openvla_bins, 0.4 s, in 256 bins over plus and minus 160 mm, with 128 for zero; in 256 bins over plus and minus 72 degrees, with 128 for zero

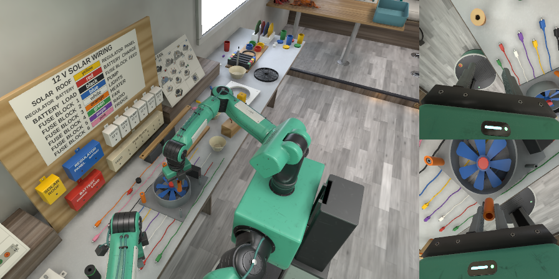R -133 190 1208, -1 70 71, 83 -39 39, 21. L -242 394 954, -1 72 70, -37 -65 66, 56. Base. Camera 1160, 1 -71 -70

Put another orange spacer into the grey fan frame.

130 170 112 128 119 119 26 128 128 128 128 128 128 131 128 128 128
